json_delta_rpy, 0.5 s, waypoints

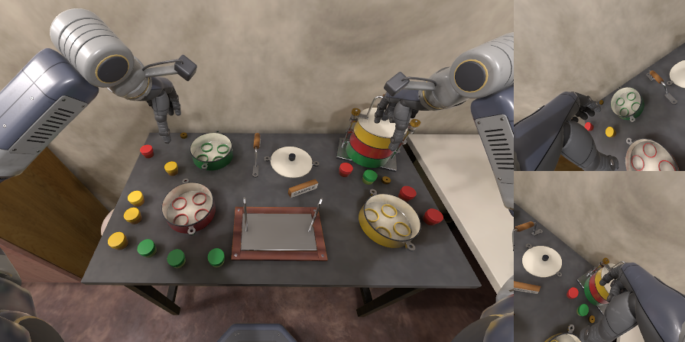R 530 -298 1062, 1 -2 -100, 100 3 1, 54, tips 15 -1 125, 15 92 126, 6 43 74, -10 40 66, -21 39 60. L 530 195 1083, 1 0 -100, -100 -4 -1, 80, tips 15 0 124, 21 -95 126, 4 -95 125, -12 -95 122, -28 -92 108. Base. Head 0 50. Camera 110 1 1416, 64 0 -77, 0 -100 0

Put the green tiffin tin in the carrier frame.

{"right": {"position": {"x": 31.8, "y": -36.2, "z": -94.2}, "rotation": {"roll": -8.4, "pitch": -1.3, "yaw": 13.7}, "grip": 0.38, "thumb": {"thumb_x": 0.0, "thumb_y": 11.2, "thumb_z": -0.1}, "index": {"index_x": 0.0, "index_y": -11.8, "index_z": -0.1}, "middle": {"middle_x": 0.0, "middle_y": -0.2, "middle_z": -0.3}, "ring": {"ring_x": 0.0, "ring_y": 0.0, "ring_z": 0.9}, "little": {"little_x": 0.3, "little_y": 0.0, "little_z": -0.2}}, "left": {"position": {"x": 60.6, "y": -37.5, "z": -84.5}, "rotation": {"roll": 1.7, "pitch": -5.3, "yaw": 15.4}, "grip": 0.40, "thumb": {"thumb_x": -0.1, "thumb_y": -22.1, "thumb_z": 0.0}, "index": {"index_x": 0.0, "index_y": 21.4, "index_z": -0.5}, "middle": {"middle_x": 0.0, "middle_y": 22.9, "middle_z": 0.0}, "ring": {"ring_x": 0.0, "ring_y": 22.9, "ring_z": 0.0}, "little": {"little_x": 0.0, "little_y": 21.3, "little_z": 1.4}}, "base": {"forward": -0.2, "left": -0.1, "turn_left": 0.0}, "head": {"pan": -0.1, "tilt": 0.0}}
